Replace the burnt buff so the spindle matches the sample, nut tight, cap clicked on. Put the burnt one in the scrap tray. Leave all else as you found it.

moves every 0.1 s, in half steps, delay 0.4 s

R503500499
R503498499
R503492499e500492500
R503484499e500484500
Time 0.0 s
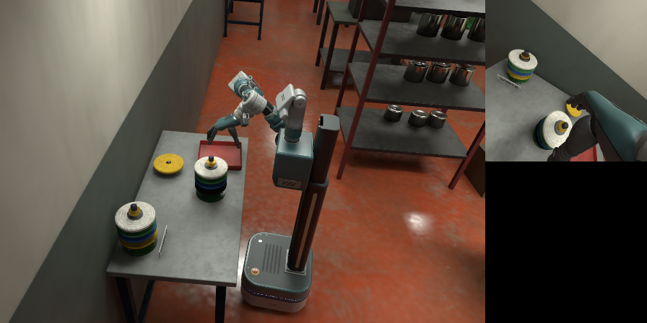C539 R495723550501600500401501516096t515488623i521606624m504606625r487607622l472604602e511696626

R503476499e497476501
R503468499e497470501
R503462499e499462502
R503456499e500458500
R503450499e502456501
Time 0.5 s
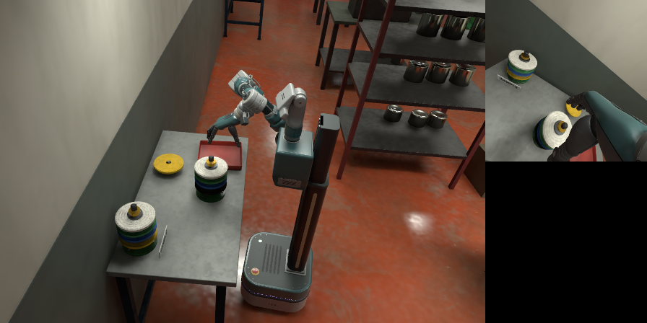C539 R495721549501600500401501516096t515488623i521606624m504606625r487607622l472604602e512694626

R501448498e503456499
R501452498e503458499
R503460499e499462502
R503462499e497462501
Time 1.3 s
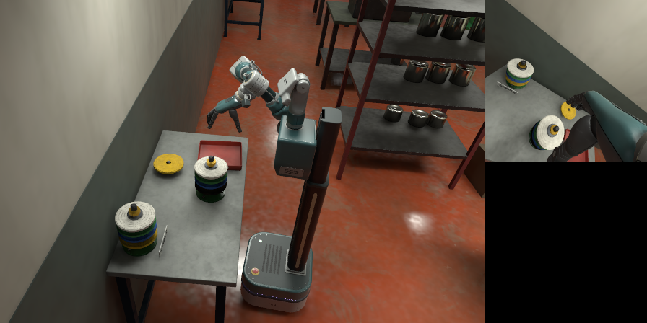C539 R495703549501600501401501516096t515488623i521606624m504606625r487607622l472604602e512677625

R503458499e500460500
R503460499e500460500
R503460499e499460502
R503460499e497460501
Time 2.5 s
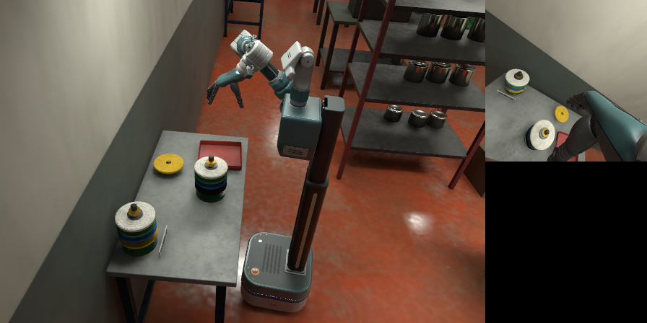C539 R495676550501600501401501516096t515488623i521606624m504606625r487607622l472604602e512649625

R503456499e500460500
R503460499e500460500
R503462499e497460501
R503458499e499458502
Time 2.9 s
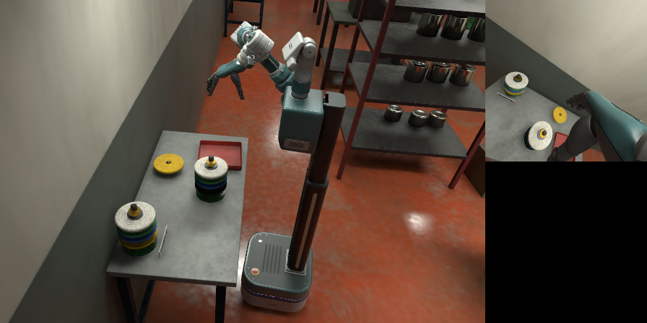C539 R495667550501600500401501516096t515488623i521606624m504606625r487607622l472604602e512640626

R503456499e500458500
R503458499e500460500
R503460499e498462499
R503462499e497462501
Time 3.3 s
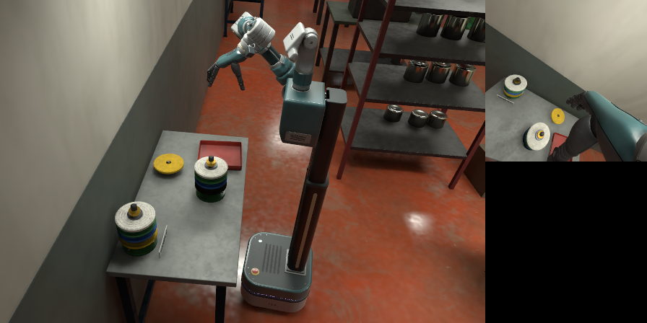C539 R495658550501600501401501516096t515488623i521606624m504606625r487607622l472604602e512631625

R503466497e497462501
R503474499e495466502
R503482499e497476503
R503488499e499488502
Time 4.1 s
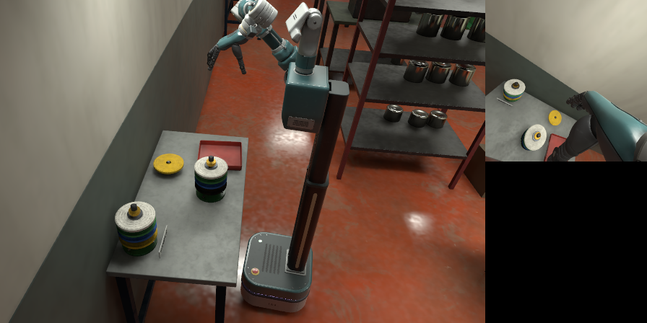C539 R495643550501600500401501516096t515488623i521606624m504606625r487607622l472604602e511615626

B497504501
B490513503
B481525506
B473535509
B467542511
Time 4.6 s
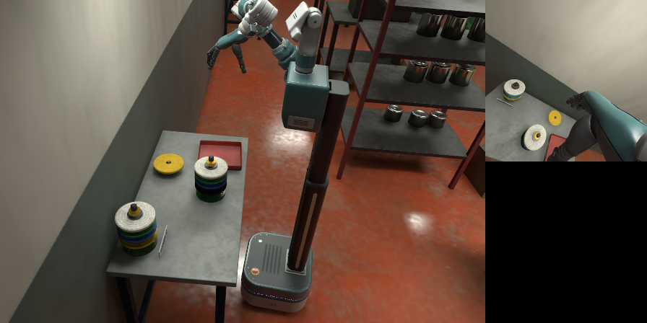C539 R495642550501600500401501516096t515488623i521606624m504606625r487607622l472604602e511615626

B463547513
B462549513
B463547512
B466542511
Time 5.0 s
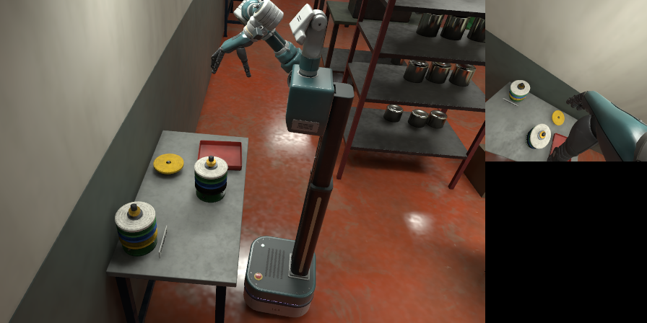C539 R501642539501600500401501514096t515488623i521606624m504606625r487607622l472604602e517614613

B471536510
B478528507
B487518504
B495508502
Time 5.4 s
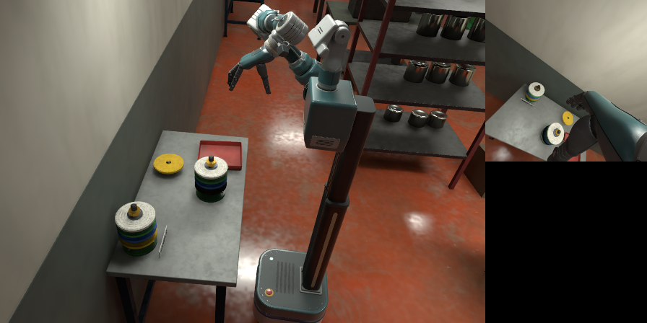C539 R516642511501600501401501511096t515488623i521606624m504606625r487607622l472604602e528615589

B500504500
B501508499
B500517499
B498526499
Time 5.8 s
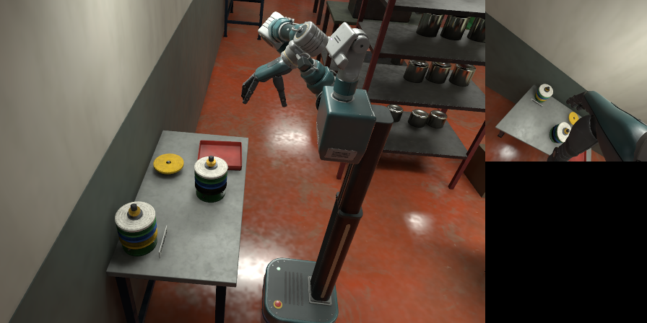C539 R526642495500600501400500508096t515488623i521606624m504606625r487607622l472604602e536615574

B497534499
B497540499
B497544498
B498548497
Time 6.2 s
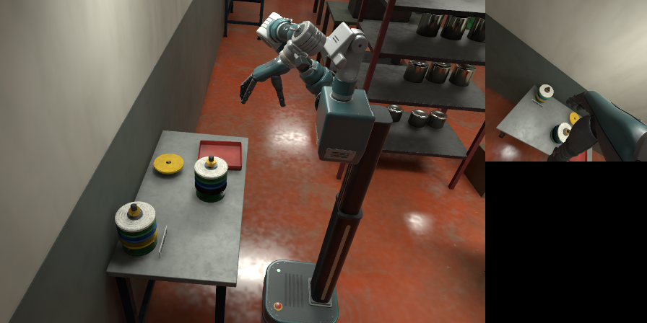C539 R524642495501600500400501509096t515488623i521606624m504606625r487607622l472604602e535615570

B498553497
B497556498
B497558498
B497560497
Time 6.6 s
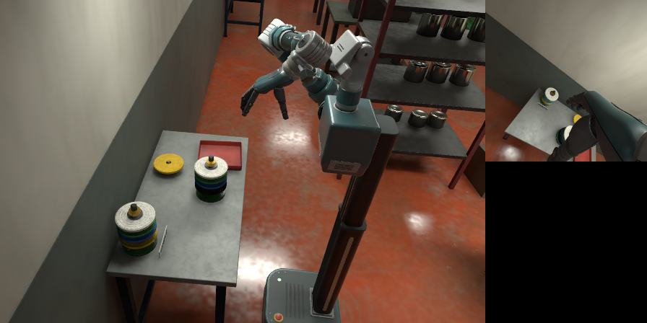C539 R525642476501600501400501509096t515488623i521606624m504606625r487607622l472604602e535615553

B497561497
B497561497
B497559498
B497557497
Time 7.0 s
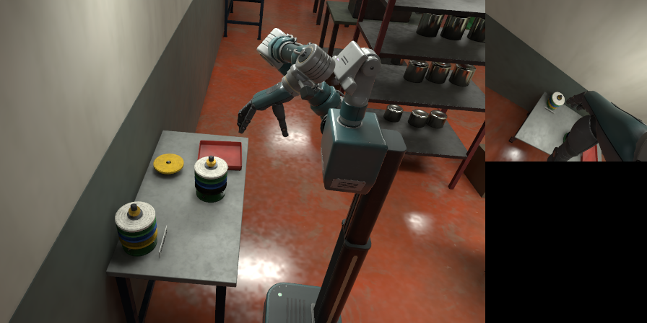C539 R523642453501600500400501510096t515488623i521606624m504606625r487607622l472604602e534615530

B497554498
B498550498
B498545498
B498540498
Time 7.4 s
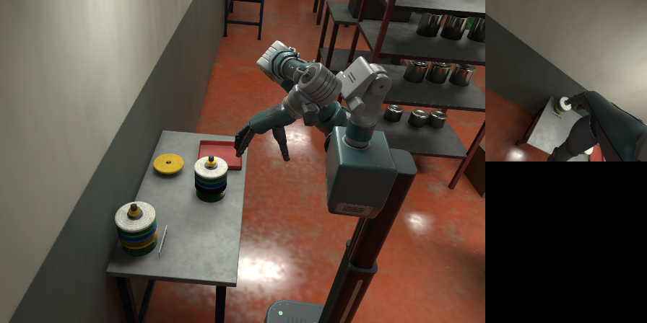C539 R521642427501600501401501511096t515488623i521606624m504606625r487607622l472604602e533615504

B498534498
B498527498
B499520499
B499514500
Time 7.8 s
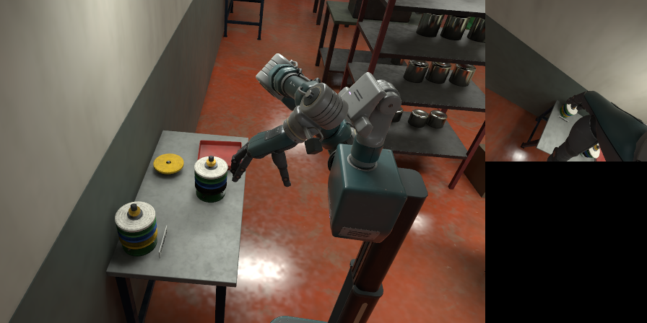C539 R520642405501600501401501511096t515488623i521606624m504606625r487607622l472604602e532615483

hold
hold
hold
hold
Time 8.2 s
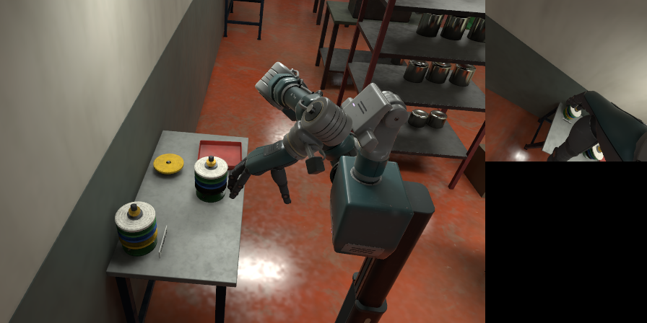C539 R519642393501600501401501512096t515488623i521606624m504606625r487607622l472604602e532615471

hold
hold
hold
hold
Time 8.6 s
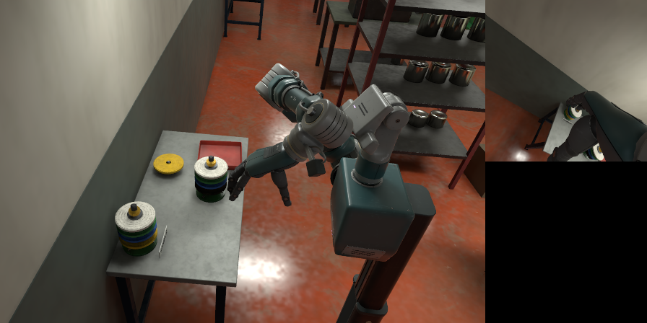C539 R519642393501600500401501512096t515488623i521606624m504606625r487607622l472604602e532615469

hold
hold
hold
Ri501500500m501500500r500484501l500495502
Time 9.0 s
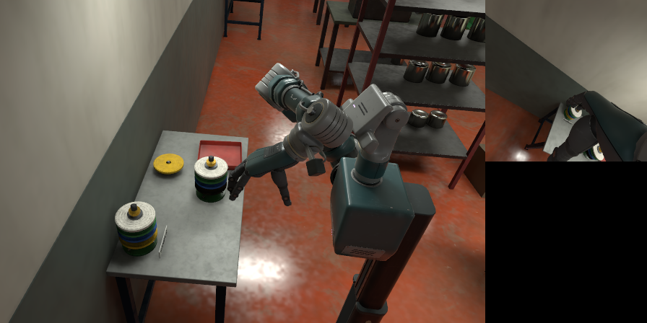C539 R519642392501600501401501512096t515488623i521606624m504606625r487607622l472604602e532615469

Ri502500500r500456492l502471507
Rm502500500r502437465l506442492
Ri502500500r503451448l507441464
Rr503477456l505465455
Rl501491468
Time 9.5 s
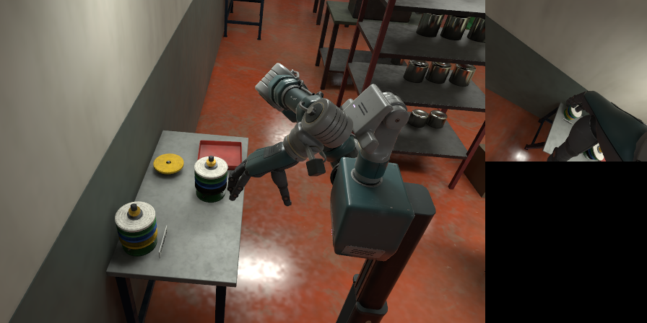C539 R519642392501600501401501512096t515488623i522605624m504606625r487598623l472601604e532615469

Rr500500495l500500488
Rt500501500i500496501m500498500r500500496l501500494
R501506509500502500500t500507501i500490501m500493500e505496515
R497514525500504500500t500511501i500486501m500488500e511488532
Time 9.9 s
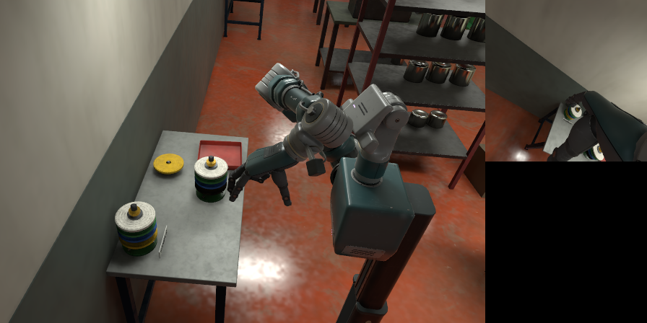C539 R519642392501600501401501512096t515488623i524605624m506606625r490540572l479538569e532615469

R492526546500508500500t500515501i500488500m500488500e521480556
R488536566500510500500t500513500i500489500m500488500e535472574
R485544580500512500500t500512500i500489500m500488500e544472584
R485548586500514500500t500507500i500496500m500488500e550476585
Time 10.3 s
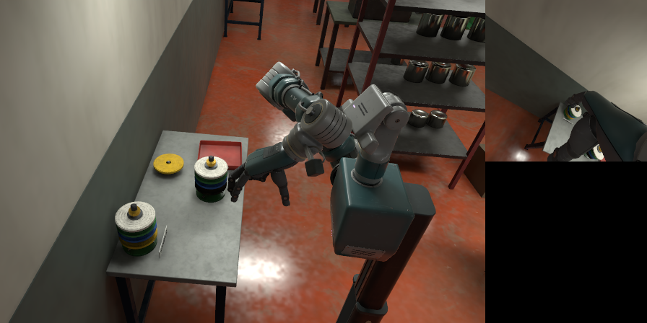C539 R518643394501600501401501513093t515492624i524598626m506602625r490540567l479539560e532614470

R484550588500514500500t500507500i500496500m500495500e536492581
R482548588500514500500t500505500i500497500m500495500e514514577
R480550587500516500500t500507500i500496500m500498500r500500499l500500499e504528575
R480552587502516501500t500499500i500499500m500499500r499500500e505532573
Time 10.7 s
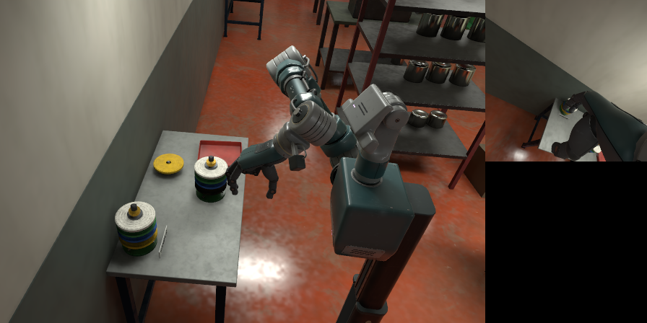C539 R515651409501600500402501521062t515508624i524583626m506586625r490540566l479539560e539609485

R483550586502514501500t500504500i500497500m500497500e508534572
R485550586502514501500t500499500i500500499m500499500e510536571
R485550586502516501500i500500499e515538571
R485552586500516500500i500501500
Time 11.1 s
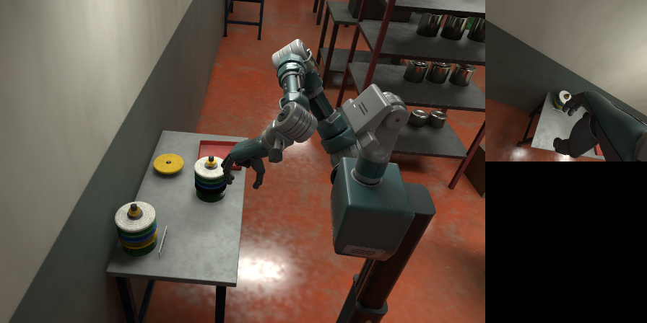C539 R510662429501600500405501532051t515515624i524580626m506581625r490540566l479539560e544611502

R483552586500514500500
R484550588502514501500
R484550588502516501500
R485550586502516501500e533548558
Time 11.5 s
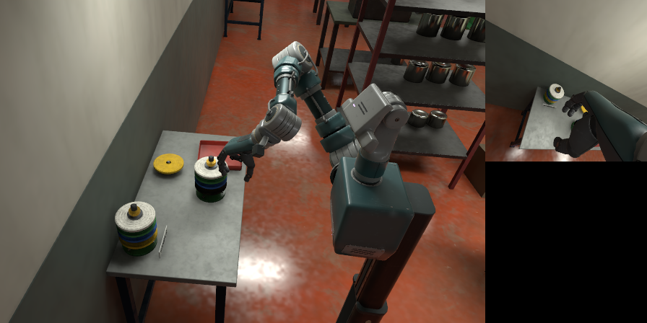C539 R506674449501600500409501542050t515514624i524579625m506579625r490540566l479539559e546618518

R485550585502514501500e538548554
R487552585502514501500e541552553
R486552587500516500500
R486550587500516500500
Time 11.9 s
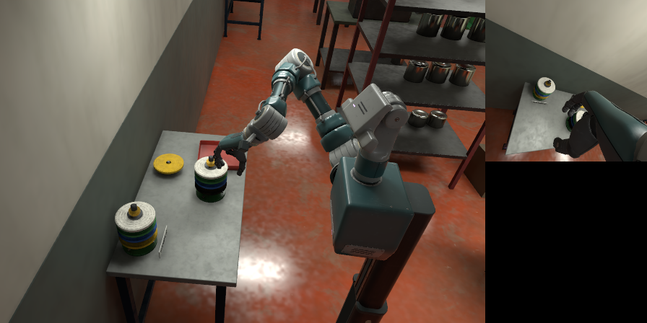C539 R501685468501600499414501552051t515514624i524580625m506579625r490540566l479539559e551630532

R486550587502516501500
R488552588502516501500
R488552588502514501500
R486550587501514503500
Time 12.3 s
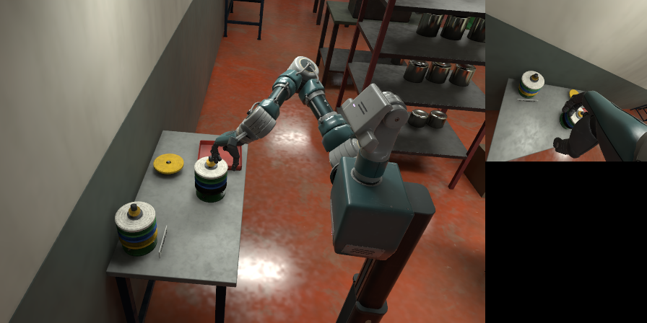C539 R498696488501600499421501561051t515514624i524580625m506579625r490540566l479539559e559641544

R486550587501516503500
R488552588502516501500
R488552588500516500500
R489550586500516500500
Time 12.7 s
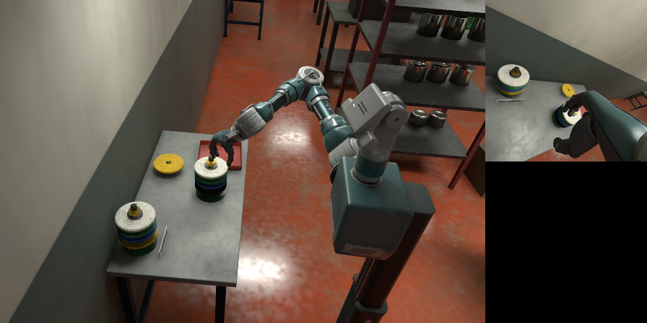C539 R494708508501600500428501569051t515514624i524580625m506579625r490540566l479539559e568652551

R489550586502516501500e521516506
R488552588501516503500
R489552586501514503500
R489554586502514501500
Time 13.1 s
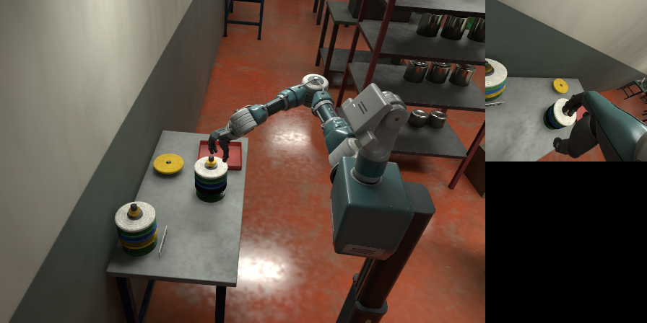C539 R491719527501600499436501577051t515514624i524580625m506579625r490540566l479539559e575661555

R488556584502510501500
R488560579
R490560574
R489554565
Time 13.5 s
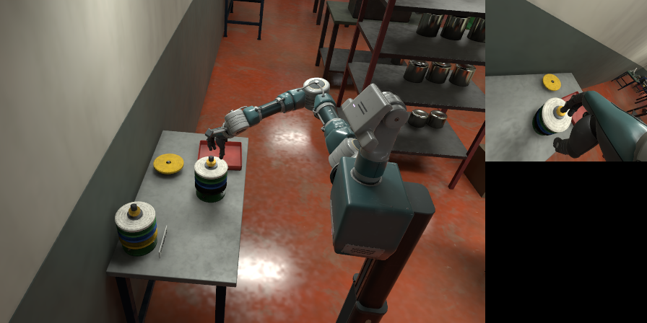C539 R488731547500600500445501584051t515514624i524580625m506579625r490540566l479539559e578665556

R492540546
R495526528
R497512512
R499504502
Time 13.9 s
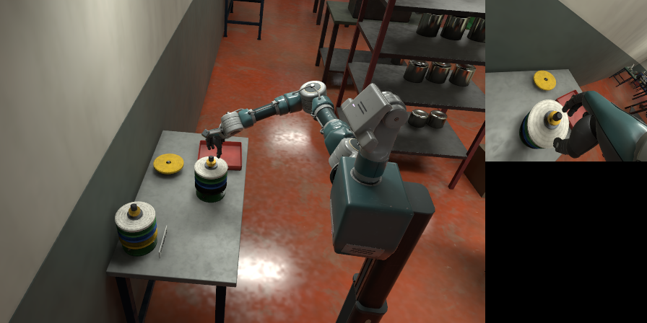C539 R485744565501600500448500585051t515514624i524580625m506579625r490540566l479539559e577668556

R501498498500502500500
hold
R501498496
hold
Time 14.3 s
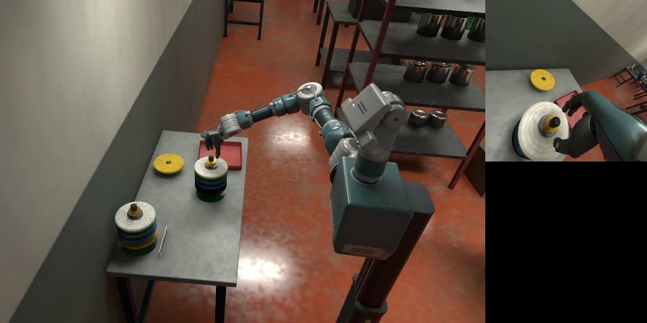C539 R483750571500600500448500585051t515514624i524580625m506579625r490540566l479539559e575670556

Re506512502
Re509522504
R503498499
R503496499
R501496498502500501500
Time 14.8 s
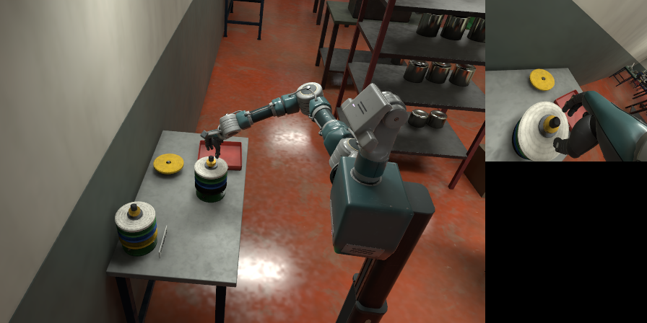C539 R483750571500600500449500586051t515514624i524580625m506579625r490540566l479539559e575670556

R501496496
hold
R503496499
hold
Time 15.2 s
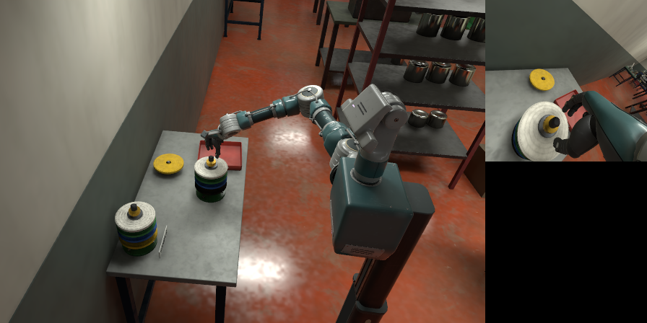C539 R483750571500600500449500586051t515514624i524580625m506579625r490540566l479539559e576673556

hold
hold
R501496498
hold
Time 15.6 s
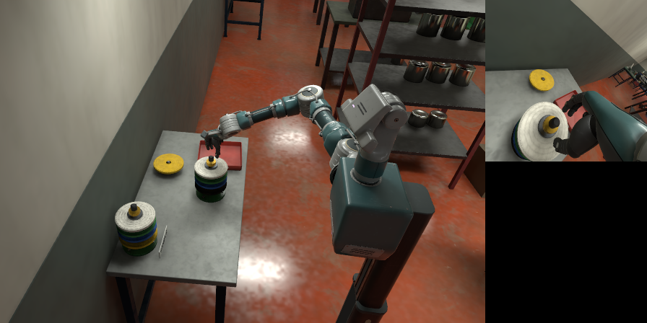C539 R483749571500600500449500586051t515514624i524580625m506579625r490540566l479539559e576673556

hold
hold
hold
R501498496
hold
R501496496502498501500
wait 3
